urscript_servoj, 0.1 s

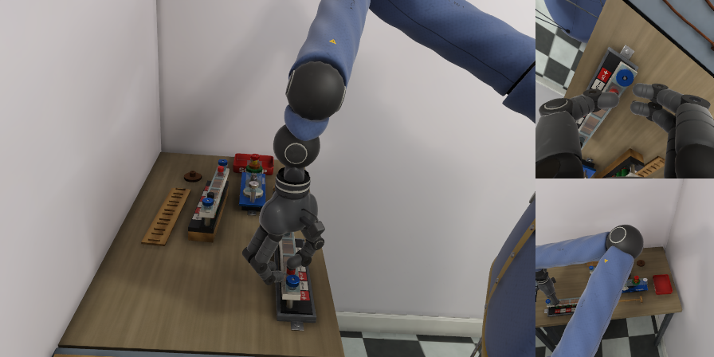R joints 114 7 -109 123 -65 12 144, 521 110 84, -1 -1 -100, 51 86 -2, 17, tips 0 -20 154, 15 21 160, -15 20 160. Torso joints 591. Base. Camera 265 726 611, 40 -80 -45, -87 -48 8
servoj([1.9850, 0.1298, -1.8969, 2.1382, -1.1414, 0.2171, 2.5212])
rq_move(226)
set_thumb([0.000, -0.020, 0.154])
set_index([0.015, 0.021, 0.160])
set_middle([-0.015, 0.020, 0.160])
set_torso([0.591])
set_base([0.000, 0.000, 0.0000])

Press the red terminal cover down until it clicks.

servoj([1.9787, 0.1332, -1.8985, 2.1445, -1.1349, 0.1977, 2.5231])
rq_move(217)
set_thumb([0.000, -0.025, 0.164])
set_index([0.015, 0.022, 0.161])
set_middle([-0.015, 0.020, 0.159])
set_torso([0.590])
set_base([0.000, 0.000, 0.0002])
